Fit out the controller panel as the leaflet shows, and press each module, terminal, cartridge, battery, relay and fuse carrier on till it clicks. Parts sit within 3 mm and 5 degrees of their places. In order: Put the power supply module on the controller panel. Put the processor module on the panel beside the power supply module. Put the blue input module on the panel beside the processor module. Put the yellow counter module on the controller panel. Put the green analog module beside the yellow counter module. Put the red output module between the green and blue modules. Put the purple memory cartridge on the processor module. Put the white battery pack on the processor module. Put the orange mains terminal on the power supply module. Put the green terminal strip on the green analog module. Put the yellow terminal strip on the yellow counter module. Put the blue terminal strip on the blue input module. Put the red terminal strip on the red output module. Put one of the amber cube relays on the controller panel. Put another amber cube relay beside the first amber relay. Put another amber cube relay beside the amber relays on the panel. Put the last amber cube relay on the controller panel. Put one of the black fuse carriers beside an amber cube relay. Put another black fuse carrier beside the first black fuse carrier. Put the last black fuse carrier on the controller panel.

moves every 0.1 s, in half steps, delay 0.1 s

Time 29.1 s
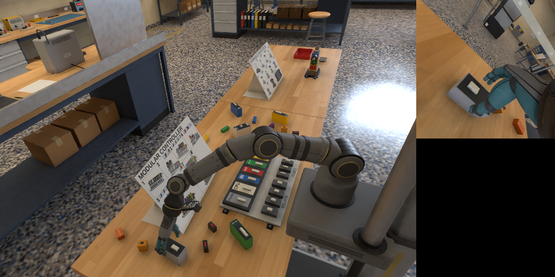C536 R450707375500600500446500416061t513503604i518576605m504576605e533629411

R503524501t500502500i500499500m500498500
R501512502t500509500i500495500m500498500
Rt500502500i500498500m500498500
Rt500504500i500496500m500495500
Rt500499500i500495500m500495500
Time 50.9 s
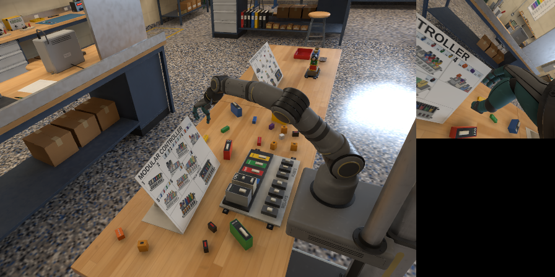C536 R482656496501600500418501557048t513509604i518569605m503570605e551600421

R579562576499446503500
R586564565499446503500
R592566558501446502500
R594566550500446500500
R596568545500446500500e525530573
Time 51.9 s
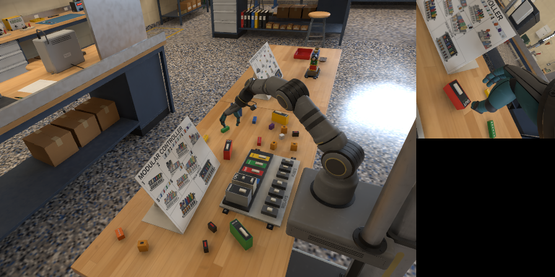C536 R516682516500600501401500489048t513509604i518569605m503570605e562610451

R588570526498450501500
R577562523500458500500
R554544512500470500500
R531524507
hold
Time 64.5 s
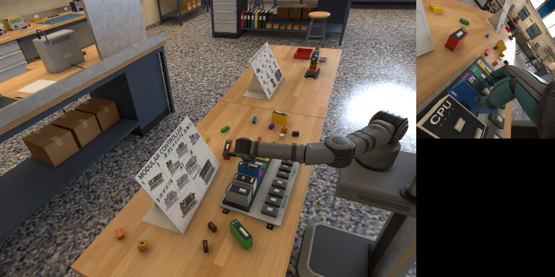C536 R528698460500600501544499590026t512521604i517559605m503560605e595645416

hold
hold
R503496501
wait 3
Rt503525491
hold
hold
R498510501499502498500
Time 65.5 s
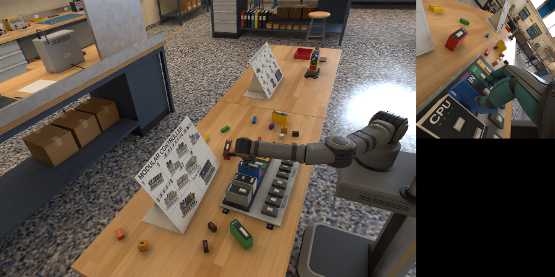C536 R528697459500600501544499590026t512521604i517559605m503560605e595645415

R498520501
R496528502499504498500
R499528503
R499528503
R501530502
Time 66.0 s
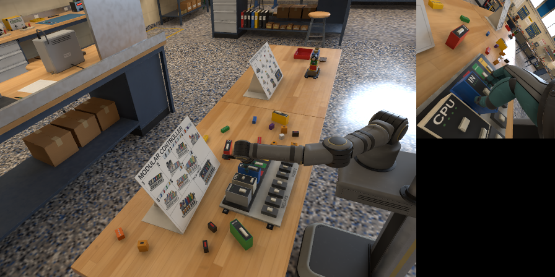C536 R527701459501600500545499589026t512521604i517559605m503560605e594647417

R501532502
R501536502
R500534500
hold
hold
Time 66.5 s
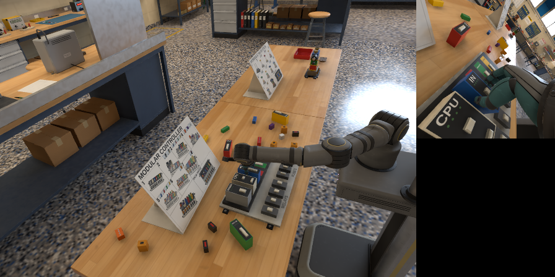C536 R527704460501600501545499589026t512520604i517559605m503559604e593648418

hold
R500510500
R501500502t502519494i500488497m500493498
R501496502t501507499i500496500m500498500
Rt500499500i500501500m500501500
Rt500499500i500501500
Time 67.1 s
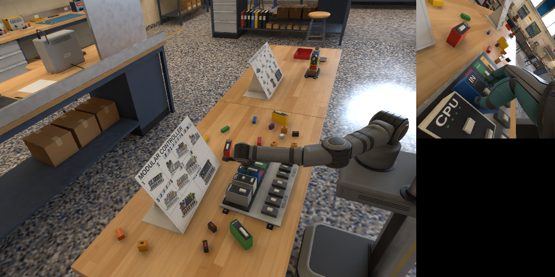C536 R527704460501600500545499589027t512520604i517559605m503560605e593648418

Rt500499500i500501500m500501500
Rt500498500i500502500m500502500
R501496502t500497500i500503500m500503500
R501470502t500492500i500508500m500507500
R504442509i500506500
R519428538500502500500
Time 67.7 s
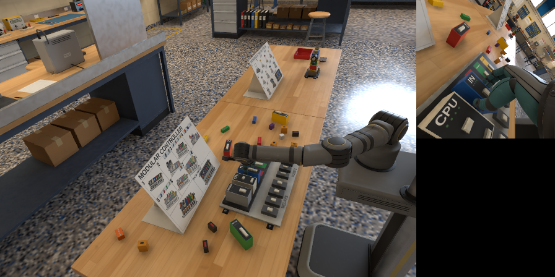C536 R527700460501600500545499589043t512512604i517567605m503567605e594646417

R538430571500504500500e507470487
R554446603500508500500
R565458620500508500500
R569472629500510500500
R571478632500508500500
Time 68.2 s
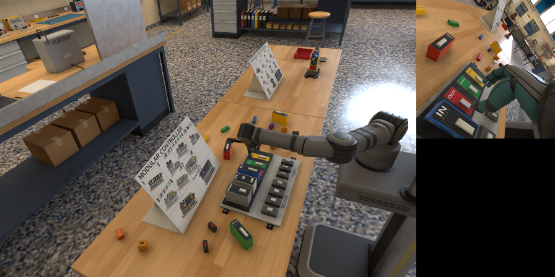C536 R536690477501600500549500587046t512510604i517568605m503569605e595640416

R572484634500510500500e488488529
R572488634500508500500e486492534
R572490634500508500500e483496542
R572494634500508500500
R572496634502510499500
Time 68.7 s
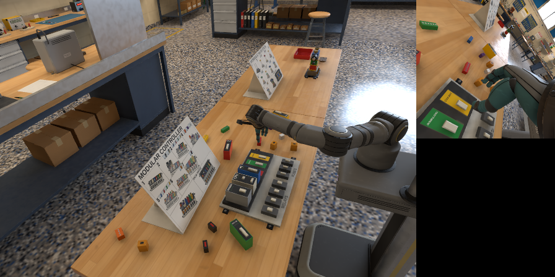C536 R549687503501600499554500584046t512510604i517568605m503569605e592638423

R572496634502510499500
R573498633502510499500
R572500634500508500500e483498582
R572502634501508502500e486502588
R572502634501508502500e489506595
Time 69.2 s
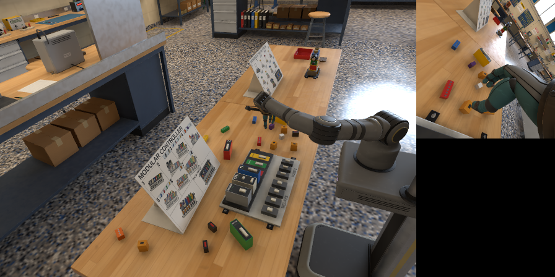C536 R562687529501600499559500581046t512510604i517568605m503569605e588637438

R571504632501508502500
R571506632500508500500
R571510632500510500500
R572512634503510501500
R573516631503510501500
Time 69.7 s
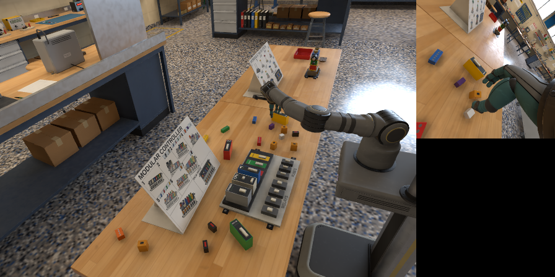C536 R575689554501600499564500577046t512510604i517568605m503569605e588638459

R572518630503508501500
R569526624501508502500e547528620
R563534616501506502500
R547548590501506502500
R532556560
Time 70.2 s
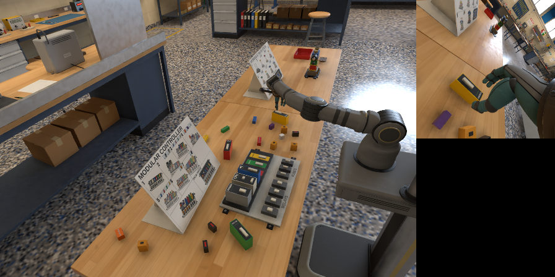C536 R587694578501600499568500573046t512510604i517568605m503569605e596643482

R516546532
hold
hold
hold
hold
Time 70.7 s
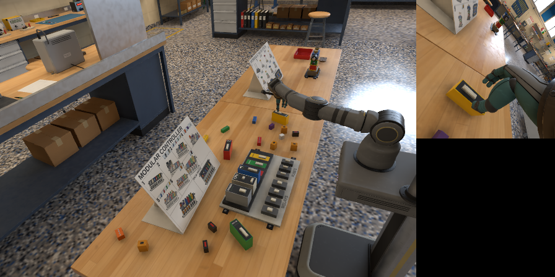C536 R589700582500600500569500573046t512510604i517568605m503569605e599646487

R500500500
hold
hold
hold
R499500498
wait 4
R501522497
R502542495
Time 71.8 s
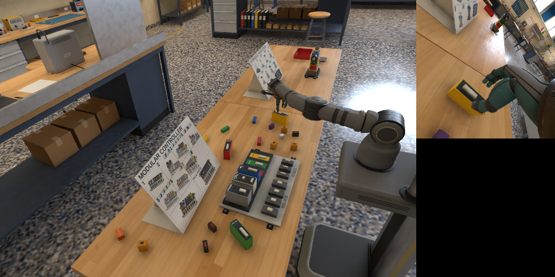C536 R589700582500600500569500573046t512510604i517568605m503569605e599646487

R502556495
R500552496t501504500i500497500m501498500
R499538498t501510500i500492500m501492500
R500524500t500503501i500497501m500497501
Rt500508500i500496500m500498500
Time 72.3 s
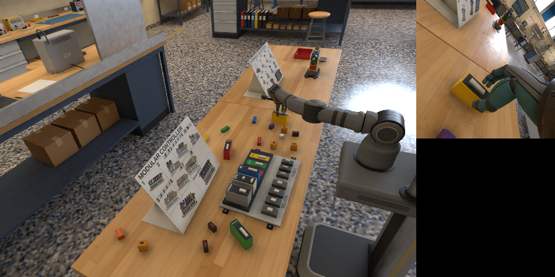C536 R589709581500600500569500573036t513515604i517564605m504564605e599650486

Rt500500501m500498500
R500502500t500504500i500494500m500495500
Rt500504500m500495500
Ri500499500m500495500
Rt501510498i500494498m500498499
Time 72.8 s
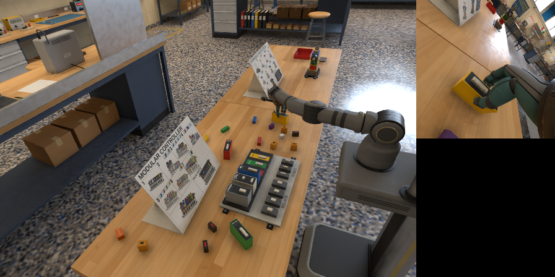C536 R589710581500600500569500573029t513519605i517560605m504560606e599651487

Rt502520494i500488496m500495498
Rt502526491i500484495m500493497e501490502
Ri500484495m500492497e503472505
R503498501t502526491i499482495m500491497
Re514454515
Rt503525491i499483495e517450521
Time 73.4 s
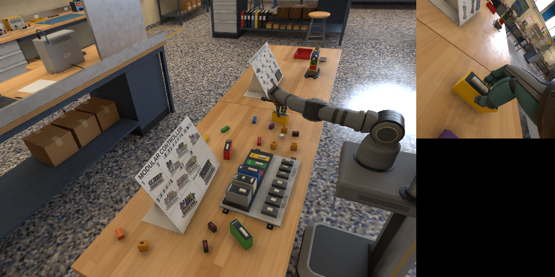C536 R590710581500600500569500573026t513521604i517559605m503560605e599647487

Rt502523493i500485496m500492498e523446524
Rt502521493i500486496e525454523
Rt502519494i500487497m501493498e528460524
R497500499t502517495i500488497m501494498e529466526
Rt502516496i500489498e534468528
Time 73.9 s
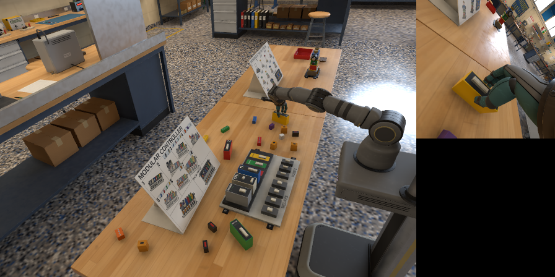C536 R590710581500600500569500573027t513520604i518559605m504560605e603639491

Rt501515496m500495498
R498498501
hold
hold
Rt501517496i499488497m500494499
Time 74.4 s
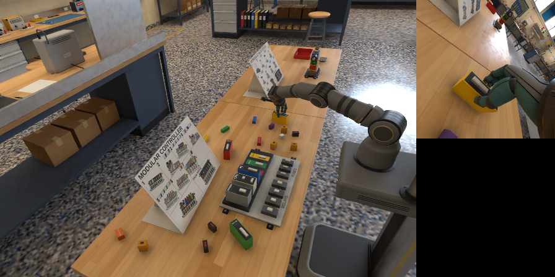C536 R589710581500600500569500573027t513520604i518559606m504560605e607635494

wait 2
Rt503524492i499484495m500492497
R500500500t503526491i499483495m500491497
R500490500500496500500t503528490i500481494m500490497
R499468498500488500500i500481494e507460492
R496448491500476500500
R493440481500462500500
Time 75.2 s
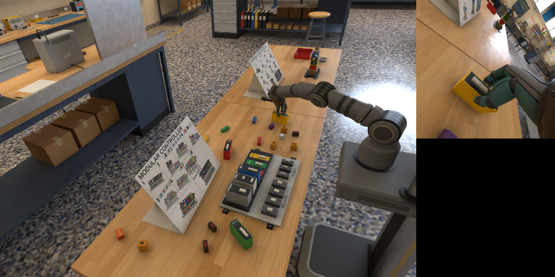C536 R589709581500600500567500574026t513520605i518559605m503559605e607634494

R488444468500452500500
R484452459500448500500
R482458451500446500500
R480464447500446500500
R478470444499446498500
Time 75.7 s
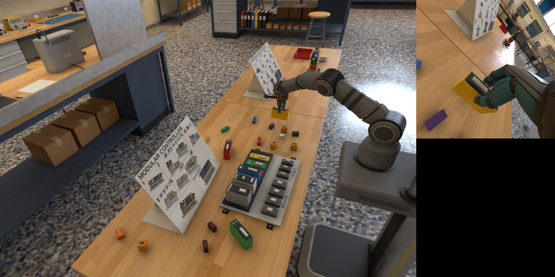C536 R587699575500600500543500590026t513520605i518559605m503559605e609617487

R478476442497446499500
R478478442497446499500
R478480442498446501500
R477482440500446500500
R477484440500446500500
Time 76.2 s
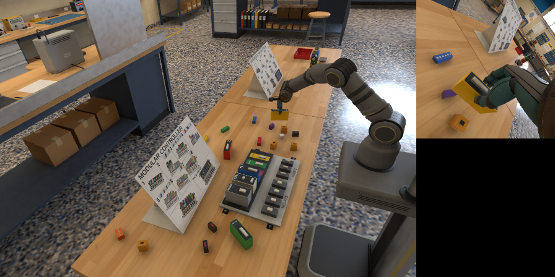C536 R583694564501600500508500600026t513520605i518559605m503559605e614604480

R477486440500446500500
R477488440498446501500
R477490440498444501500
R477490440500444500500
R477490440500444500500
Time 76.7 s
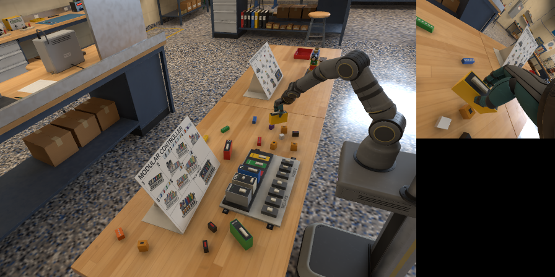C536 R578692552500600500469500595026t513520605i518559605m503559605e623595476

R477492440500446500500
R477492440498446501500
R477494440498446501500
R477494440498446501500
R477494440500446500500
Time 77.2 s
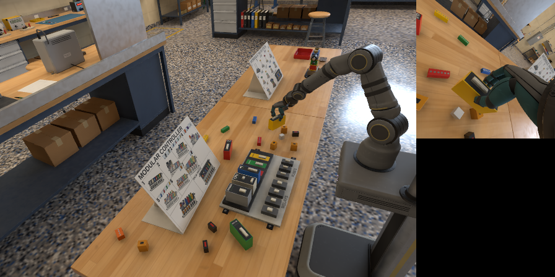C536 R575691541501600500440500580026t513520605i518559605m503559605e632592478

R475494441500446500500
R476496438498446501500
R474496439498444501500
R476496438498444501500
R475496441499444503500
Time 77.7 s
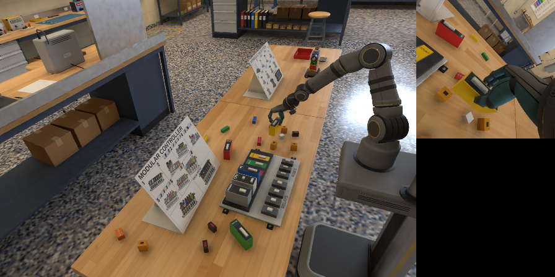C536 R570690528501600500413501550026t513520605i518559605m503559605e645593485

R475496441499446503500
R475496441499446503500e553544552
R477498440498446501500
R477498440498446501500
R477500440498446501500
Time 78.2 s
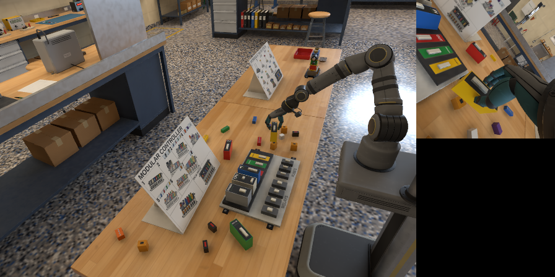C536 R566690516500600501401500516026t513520605i518559605m503559605e655601495

R475500441498446501500
R475500441500446500500
R475500441500446500500
R477502440500444500500
R476502438500444500500
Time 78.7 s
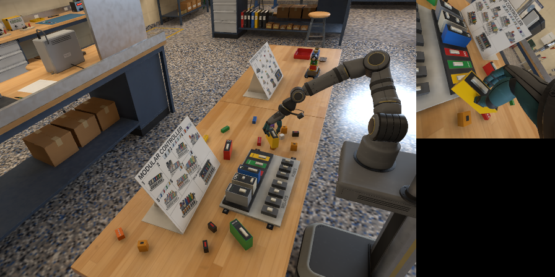C536 R561690505500600501402500480026t513520605i518559605m503559605e656611503

R477502440498444501500
R477502440498446501500
R476502438498446501500
R476504438500446500500
R476504438500446500500
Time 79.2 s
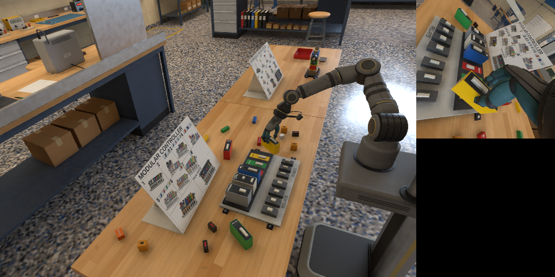C536 R557691494500600500414500449026t513520605i518559605m503559605e653619507

R477506440500446500500
R477506440500446500500e445546512
R477506440500444500500
R477506440500446500500
R478506448500452500500
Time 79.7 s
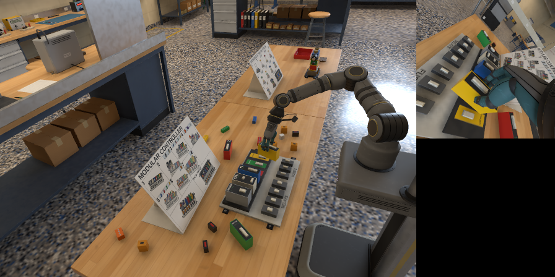C536 R553692481500600500441500419026t513520605i518559605m503559605e640628510

R487504464
hold
R499498494500494500500
hold
R500498500
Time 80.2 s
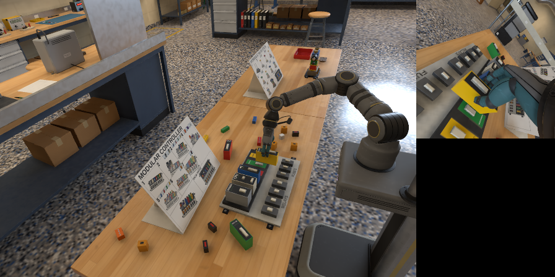C536 R550693475500600500456500410026t513520605i518559605m503559605e636631509

hold
B502497500
B510488499
B520477497
B527468496
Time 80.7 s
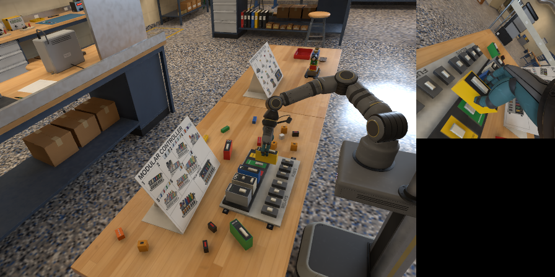C536 R549693480500600501456500410026t513520605i518559605m503559605e634631515

B527468497
B521475498
B510487499
hold
hold
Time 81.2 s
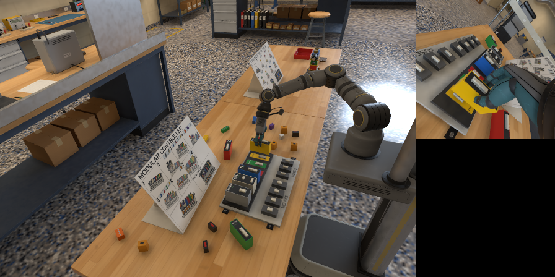C536 R546693495500600500455500411026t513520605i518559605m503559605e632631528

hold
hold
hold
hold
R499518503
R497534504m501489496
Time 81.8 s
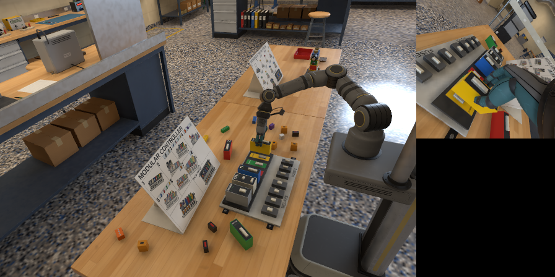C536 R546693495500600500455500411026t513520605i518559605m503559605e632631528

R497534504
R498522501
hold
hold
hold
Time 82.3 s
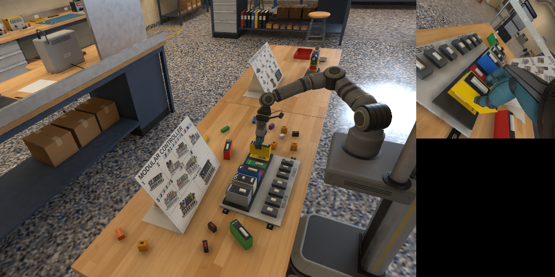C536 R546698495500600500455500411026t513520605i518559605m504559605e631633528

hold
R500508504498500501500
R498518505
R498524505
R499526503
R501528502
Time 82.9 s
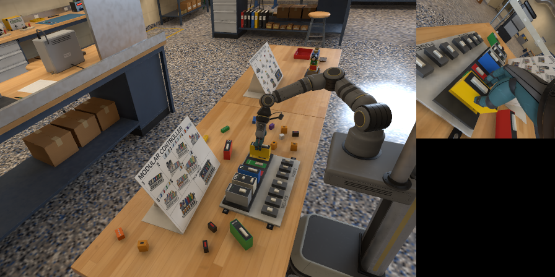C536 R546701496499600500455499411026t513520605i518559605m504559605e630635528

R501530502
R501532502
R500536500
hold
R501526502m499491497
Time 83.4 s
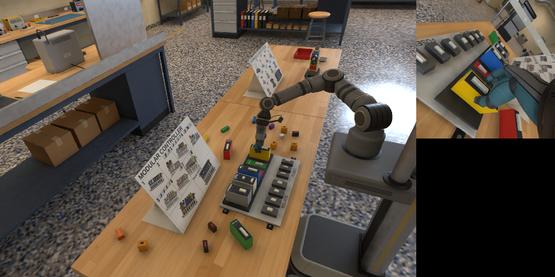C536 R546704495499600499455499411026t513520605i518558605m504559605e630636528

hold
hold
R499510503
R499498503t502522493i500487496m500493498
R499496503t501508498i500495499m500498499
Rt500499500i500501500m500501500
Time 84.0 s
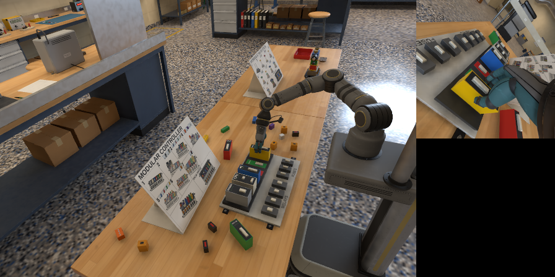C536 R546704495499600500455499410027t513519604i518558605m503559604e630636528

Rt500499500m500501500
Rt500498500i500501500m500501500
Rt500498500i500502500m500502500
Rt500496500i500503500m500503500
Rt500497500i500503500m500503500
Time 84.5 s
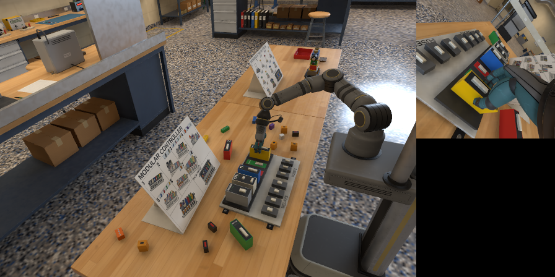C536 R546704496499600500455499411034t513516605i518562605m503562605e630636528

R500494500t500496500i500503500m500503500
R500470500500502500500t500494500i500506500m500506500
R499442494t500496500i500505500m500504500
R489426465500506500500e500462491
R477426429500512500500e485454483
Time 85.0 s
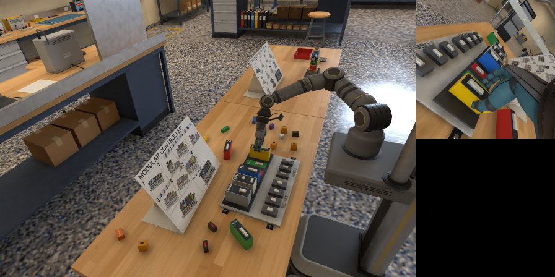C536 R546697495499600500454499411045t512510605i518568605m503568605e631632528

R464438395500516500500
R458454375500518500500
R457468364500518500500
R456478361498520501500
R455484359498520501500
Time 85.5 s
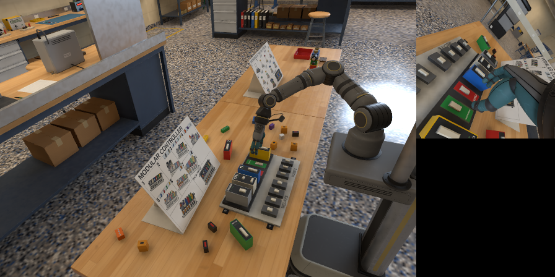C536 R539689475500600500446500416046t512510605i518568605m503568605e625624523

R454488357498520501500
R454492357498520501500e423456420
R454494357498518501500e423460411
R455496359499518503500e425464402
R455498359501518502500e428466391
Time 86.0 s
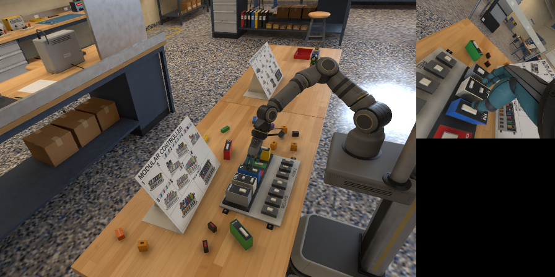C536 R531687447500600500435500424046t512510605i518568605m503568605e610614509

R455500359501520502500
R452502358501520502500
R452504358499520503500
R453508360499520503500
R453512360499520503500
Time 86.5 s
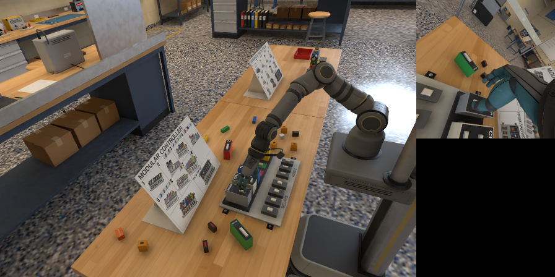C536 R521688417500600500425500434046t512510605i518568605m503568605e596610482

R454518362501520502500
R457526367501520502500
R460536379501518502500
R470550407501514502500
R481558440499510503500e481558438
